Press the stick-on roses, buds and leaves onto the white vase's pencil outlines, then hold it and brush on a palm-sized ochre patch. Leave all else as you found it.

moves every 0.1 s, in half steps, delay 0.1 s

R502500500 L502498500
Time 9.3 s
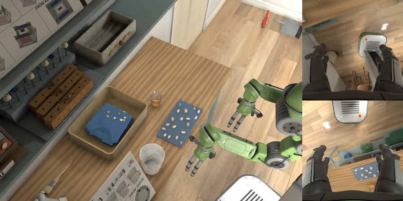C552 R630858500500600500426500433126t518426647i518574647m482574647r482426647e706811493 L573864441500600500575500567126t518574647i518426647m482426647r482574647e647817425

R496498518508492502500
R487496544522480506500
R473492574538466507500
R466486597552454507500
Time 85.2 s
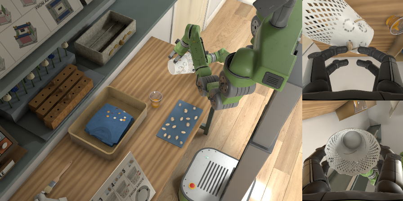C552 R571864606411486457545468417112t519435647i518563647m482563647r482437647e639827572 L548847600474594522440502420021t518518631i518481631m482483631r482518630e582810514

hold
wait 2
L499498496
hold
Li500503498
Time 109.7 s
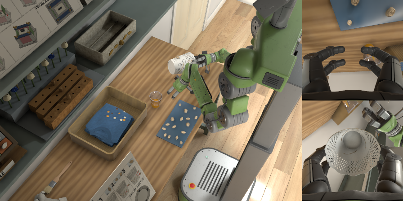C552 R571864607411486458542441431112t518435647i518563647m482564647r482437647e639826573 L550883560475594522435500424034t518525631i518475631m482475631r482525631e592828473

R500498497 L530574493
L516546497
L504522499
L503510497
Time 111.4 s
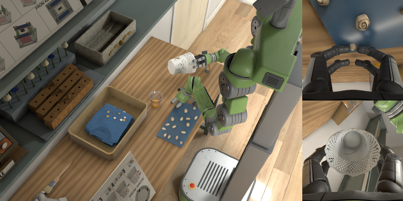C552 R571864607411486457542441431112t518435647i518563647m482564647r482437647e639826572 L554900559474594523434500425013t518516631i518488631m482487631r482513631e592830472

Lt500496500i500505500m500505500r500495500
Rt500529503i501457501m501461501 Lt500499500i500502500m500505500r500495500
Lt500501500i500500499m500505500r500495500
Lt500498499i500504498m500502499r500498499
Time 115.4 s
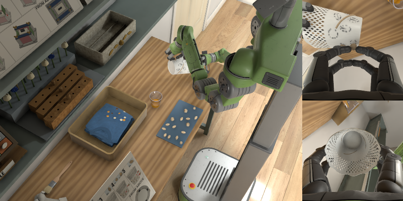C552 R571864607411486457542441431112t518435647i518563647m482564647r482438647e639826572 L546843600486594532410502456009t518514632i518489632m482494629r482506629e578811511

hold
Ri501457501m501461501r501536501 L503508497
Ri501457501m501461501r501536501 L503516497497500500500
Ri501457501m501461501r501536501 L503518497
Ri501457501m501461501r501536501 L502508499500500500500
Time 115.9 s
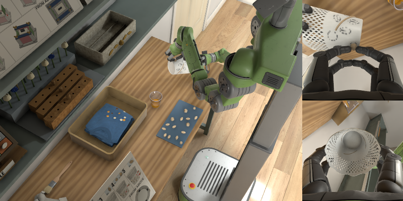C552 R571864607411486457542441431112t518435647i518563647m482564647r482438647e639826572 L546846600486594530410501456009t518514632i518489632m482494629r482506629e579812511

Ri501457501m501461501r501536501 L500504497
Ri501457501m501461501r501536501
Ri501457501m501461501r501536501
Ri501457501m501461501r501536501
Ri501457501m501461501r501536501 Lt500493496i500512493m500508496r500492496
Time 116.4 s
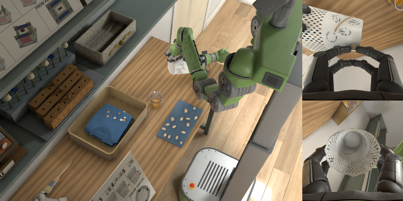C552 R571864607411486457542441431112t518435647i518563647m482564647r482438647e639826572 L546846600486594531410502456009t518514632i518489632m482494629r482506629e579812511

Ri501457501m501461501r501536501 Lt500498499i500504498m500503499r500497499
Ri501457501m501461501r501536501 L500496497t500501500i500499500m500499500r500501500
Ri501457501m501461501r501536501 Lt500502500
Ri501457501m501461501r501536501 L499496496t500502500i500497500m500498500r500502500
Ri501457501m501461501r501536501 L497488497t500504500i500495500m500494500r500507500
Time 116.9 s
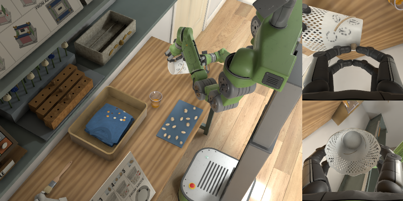C552 R571864607411486457542441431112t518435647i518563647m482564647r482438647e639826572 L546846600486594531410502456011t518515632i518489632m482493630r482507630e579812511

Ri501457501m501461501r501536501 L494480500t500506499i500492499m500489500r500511500
Ri501457501m501461501r501536501 L486484496t500503499m500490501r500510501
Ri501457501m501461501r501536501 L479496491t500501499i500496499
Ri501457501m501461501r501536501 L484504490
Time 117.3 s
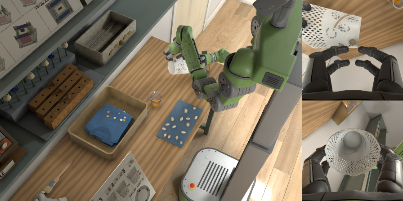C552 R571864607411486457542441431112t518435647i518563647m482564647r482438647e639826572 L545843600486594531410502456022t518520631i518482631m482484630r482516630e578811512

Ri501457501m501461501r501536501 L492504494
Ri501457501m501461501r501536501 L499506496
Ri501457501m501461501r501536501 L503506497
Ri501457501m501461501r501536501 L503506497
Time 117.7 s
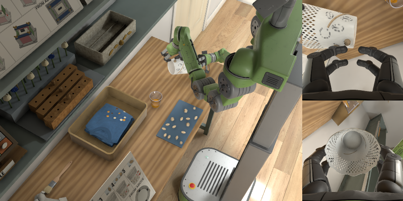C552 R571864607411486457542441431112t518435647i518563647m482564647r482438647e639826572 L542845599487594531410502456023t518519631i518481631m482482631r482519631e577811511

Ri501457501m501461501r501536501 L503500497
Ri501457501m501461501r501536501 L500492497
Ri501457501m501461501r501536501 L503486497
Ri501457501m501461501r501536501 L510490499
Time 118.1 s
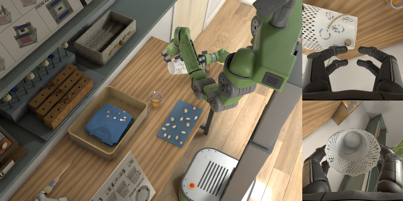C552 R571864607411486457542441431112t518435647i518563647m482564647r482438647e639826572 L542845599486594531410501456023t518519631i518481631m482482631r482519631e577811511

Ri501457501m501461501r501536501 L518498503
Ri501457501m501461501r501536501 L514508501
Ri501457501m501461501r501536501 L506514500
Ri501457501m501461501r501536501 L500512497
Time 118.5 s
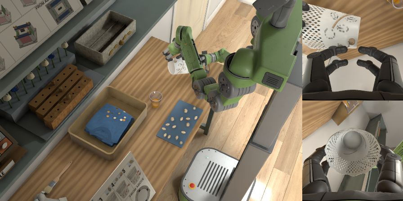C552 R571864607411486457542441431112t518435647i518563647m482564647r482438647e639826572 L545845600486594531410501456023t518519631i518481631m482481631r482519631e578811511

Ri501457501m501461501r501536501 L500504497
Ri501457501m501461501r501536501
Ri501457501m501461501r501536501
Ri501457501m501461501r501536501
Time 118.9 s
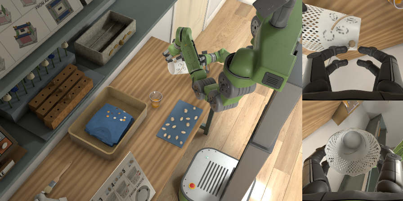C552 R571864607411486457542441431112t518435647i518563647m482564647r482438647e639826572 L545847600486594531410502456023t518519631i518481631m482481631r482519631e578811511

Ri501457501m501461501r501536501
Ri501457501m501461501r501536501
Ri501457501m501461501r501536501
Ri501457501m501461501r501536501 L500496497
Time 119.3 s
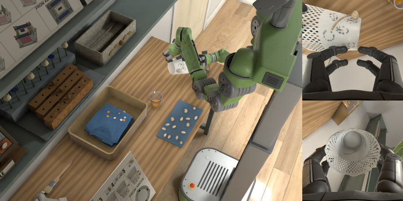C552 R571864607411486457542441431112t518435647i518563647m482564647r482438647e639826572 L545846600486594531410502456023t518519631i518481631m482481631r482519631e578811511

Ri501457501m501461501r501536501 L502490496
Ri501457501m501462501r501536501 L503486495501500502500
Ri501457501m501462501r501536501 L506484492505500503500
Ri501457501m501461501r501536501 L508486488512500505500
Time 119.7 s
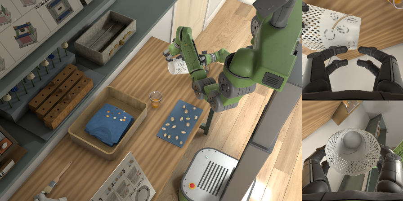C552 R571864607411486457542441431112t518435647i518563647m482564647r482438647e639826572 L545845600486594531410501456023t518519631i518481631m482481631r482519631e578811511

Ri501457501m501461501r501536501 L509490482519500507500
Ri501457501m501461501r501536501 L507500481516500507500
Ri501457501m501462501r501536501 L504508489510500505500
Ri501457501m501462501r501536501 L500512497504500502500
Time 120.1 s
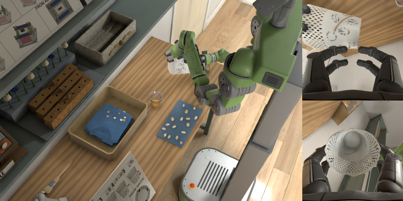C552 R571864607411486457542441431112t518435647i518563647m482564647r482438647e639826572 L546844597482590540410502456023t518519631i518481631m482481631r482519631e581816504

Ri501457501m501461501r501536501 L500512500
Ri501457501m501461501r501536501
Ri501457501m501462501r501536501
Ri501457501m501462501r501536501
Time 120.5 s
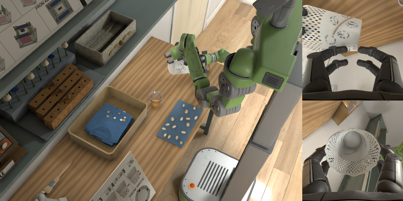C552 R571864607411486457542441431112t518435647i518563647m482564647r482438647e639826572 L546846598482589542410502456023t518519631i518481631m482481631r482519631e581817503

Ri501457501m501462501r501536501
Ri501457501m501461501r501536501
Ri501457501m501461501r501536501 L500500497t500494500i500505500m500505500r500495500
Ri501457501m501462501r501536501
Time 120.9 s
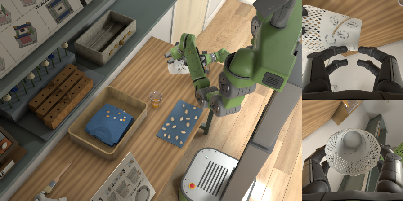C552 R571864606411486457542441431112t518435647i518563647m482564647r482438647e639826572 L546846597482589542410502456023t518519631i518481631m482481631r482519631e581817503

Ri501457501m501462501r501536501 Lt500495500i500505500m500505500r500495500
Ri501457501m501462501r501536501 Lt500497500i500505500m500505500r500495500
Ri501457501m501461501r501536501 Lt500497500i500505500m500505500r500495500
Ri501457501m501461501r501536501 Lt500497500i500505500m500505500r500495500
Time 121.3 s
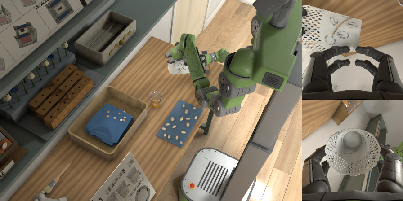C552 R571864607411486457542441431112t518435647i518563647m482564647r482438647e639826572 L546846598482589542410502456010t518513631i518487631m482488631r482512631e581817503

Ri501457501m501462501r501536501 Lt500496500i500505500m500505500r500495500
Ri501457501m501462501r501536501 Lt500496500i500505500m500505500r500495500
Ri501457501m501462501r501536501 Lt500496500i500505500m500505500r500495500
Ri501457501m501461501r501536501 Lt500496500
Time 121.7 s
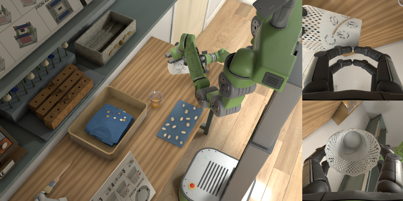C552 R571864606411486457542441431112t518435647i518563647m482564647r482438647e639826572 L546846597482589542410502456001t518509631i518492631m482493631r482507631e581817503

Ri501457501m501461501r501536501 Lt500499499i500503498m500504498r500496498
Ri501457501m501462501r501536501 Lt500498498i500505497m500505497r500495497
Ri501457501m501462501r501536501 L502496496t500498498
Ri501457501m501462501r501536501 L502494496m500505497r500495497
Ri501457501m501461501r501536501 L502492496
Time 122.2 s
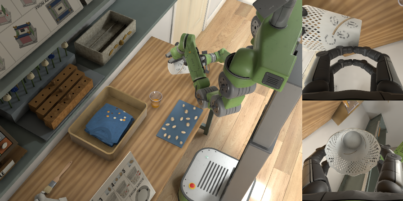C552 R571864607411486457542441431112t518435647i518563647m482564647r482438647e639826572 L546846597482589542410502456000t518507631i518495631m482494631r482506631e582817503

Ri501457501m501461501r501536501 L502488496
Ri501457501m501462501r501536501 L502488496i500503498
Ri501457501m501462501r501536501 L500490497m500504497r500496497
Ri501457501m501462501r501536501 L500494497
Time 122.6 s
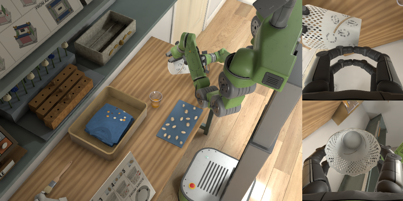C552 R571864607411486457542441431112t518435647i518563647m482564647r482438647e639826572 L546844597482589542410502456000t518507631i518495631m482494631r482506631e581817503

Ri501457501m501461501r502536501 Lm500504498
Ri501457501m502461501r502536501 Lm500503498
Ri502457501m502462501r502536501 Lr500497498
Ri502457501m502462501r502536501 Lt500499498
Ri502457501m502462501r502536501 L504492492t500500499i500501499m500501499r500499499
Ri502457501m502461501r502536501 L504480483t500508500i500492500m500492500r500508500
Ri502457501m502461501r502536501 L508478457500496497500t500515501i500482500m500483500r500517500
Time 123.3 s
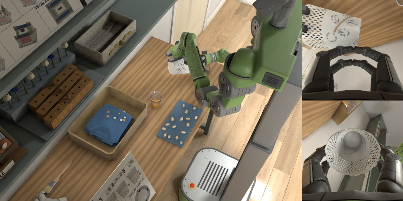C552 R571864607411486457542441431112t518435647i518563647m482564647r482438647e639826572 L546843597482589542410502456000t518508630i518495630m482494631r482506631e581817503

Ri502457501m502462501r502536501 L513492423499494496500t500517502i500481500m500481500r500519500
Rt499530503i502457501m502462501r502536501 L518518401496492495500
Ri502457501m502462501r502536501 L518546398493490498500
Ri502457501m502461501r502536501 L517572409492488499500t500501499m500498500r500502500
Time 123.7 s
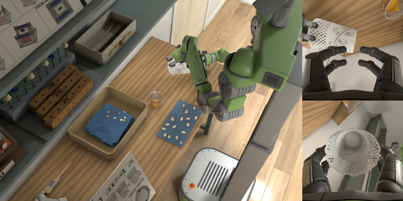C552 R571864607411486457542441431112t518435647i518564647m482564647r482438647e639826572 L549843582482590540412504452034t518525632i518476630m482475631r482525631e586821489

Ri502457501m502461501r502536501 L519590424492488499500
Ri502457501m502461501r502536501 L522598437492488499500
Ri502457501m502461501r502536501 L524604448492490499500t500499499m500501500r500499500
Ri502457501m502461501r502536501 L526606457492492499500
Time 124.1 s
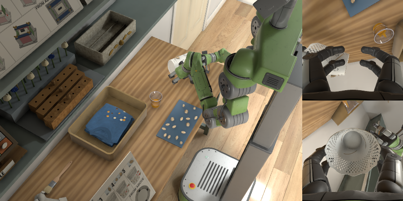C552 R571864606411486457542441431112t518435647i518564647m482564647r482438647e639826572 L553861567479592533417501445035t518526631i518475630m482474631r482526631e591826475

Ri501457501m502461501r502536501 L530608461494494500500
Ri501457501m501461501r502536501 L530606467496496498500
Ri501457501m501461501r501536501 L526602472497496497500
Ri501457501m501461501r501536501 L520584480
